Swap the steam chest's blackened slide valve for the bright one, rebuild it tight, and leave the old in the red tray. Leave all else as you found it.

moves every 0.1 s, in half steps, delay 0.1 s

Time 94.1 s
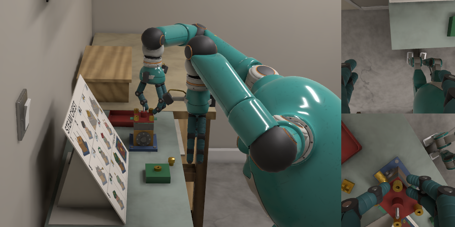C522 R491666688500600500586500449025t500479645i512521646m488520646e528621751 L520642562500600500503500600126t500575645i512426647m488426647e556618506

hold
hold
R508500507
R517498511
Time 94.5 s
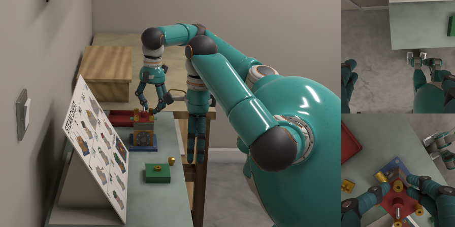C522 R491666688500600500586500449025t500479645i512521646m488521646e528621751 L521642562500600500503500600126t500575645i512426647m488426647e556618506

R526498503
R529500488
R513500480e496488491
R494500474e484492482
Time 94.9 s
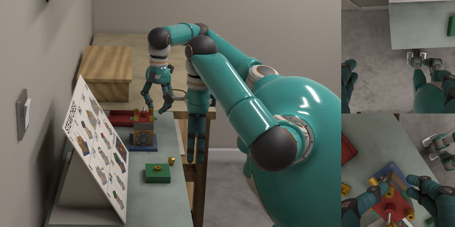C522 R496666689500600500586501449028t500475646i512521646m488521646e530621753 L521642562500600500503500600126t500575645i512426647m488426647e556618506

R486500467
R480500466t500507499
R466502504t500511498
R455502549t500511498
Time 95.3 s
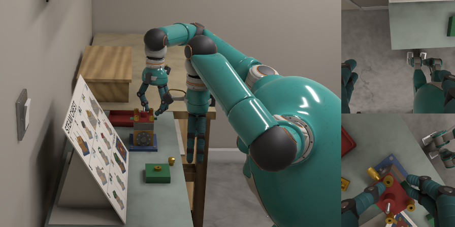C522 R492666684500600500586500449029t500474646i512521646m488521646e527620749 L520642561500600500503500600126t500575645i512426647m488426647e556618506

R472500555t500503499
R498500538t500499500
R511502533t500497501
R517502527m500489498
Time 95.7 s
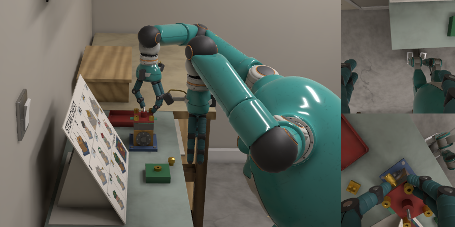C522 R488666693500600499586500449029t500480645i512521646m488531648e529622753 L521642561500600500503500600126t500575645i512426647m488426647e557618506

R533500490m500486498
R546500448m500489498e492484486
R531500444m500498500
R502500462m500502500
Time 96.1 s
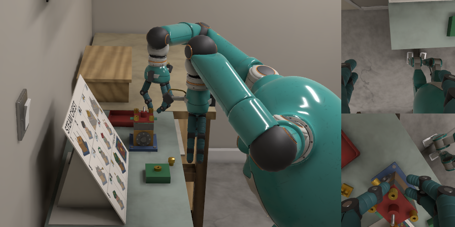C522 R496666689500600500586501449025t500477646i512521646m488518646e531620754 L520642562500600500503500600126t500575645i512426647m488426647e556618506

R486500467
R478500465t500507498
R464502503t500511497
R454500550t500511497
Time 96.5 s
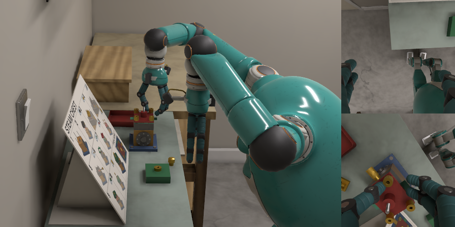C522 R492666684500600500586500449029t500474646i512521646m488520646e526620749 L520642561500600500503500600126t500575645i512426647m488426647e556618506

R473500558t500503499
R498500538t500499501
R511502533t500497501
R517504527m500489498
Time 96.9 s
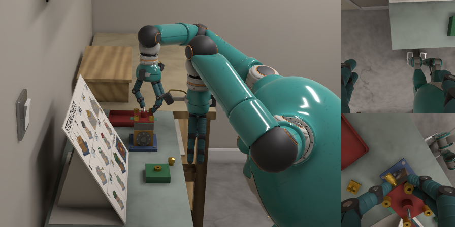C522 R488665692500600499586500449029t500480645i512521647m488531648e529622753 L521642561500600500503500600126t500575645i512426647m488426647e557618506

R534502491m500486498
R548500449m500489498
R530498446m500497500e480488478
R500500462m500502500e480490478
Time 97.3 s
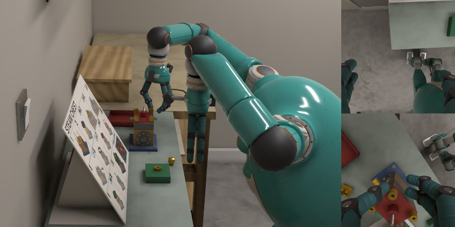C522 R496666689500600500586501449025t500477646i512521646m488518646e531621754 L521642562500600500503500600126t500575645i512426647m488426647e556618506

R484500466
R479502468t500507498
R466500504t500511498
R454500550t500510498
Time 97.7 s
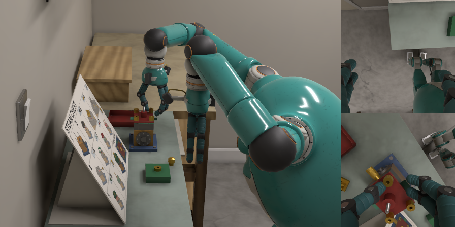C522 R492666684500600500586500449029t500475646i512521646m488520646e526620749 L520642561500600500503500600126t500575645i512426647m488426647e556618506

R473500558t500503500
R500502538t500499500
R511502533
R517502527m500489498
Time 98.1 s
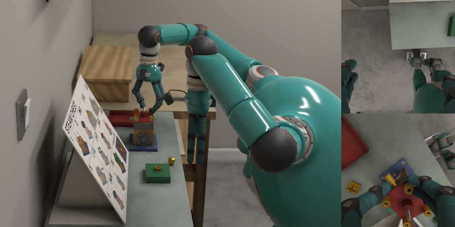C522 R488666693500600499586500449029t500479645i512521647m488531648e529622753 L521642561500600500503500600126t500575645i512426647m488426647e556618506

R534502491m500487498
R548502449m500489498
R530500446m500497499e480488478
R499498463m500501500e480488478
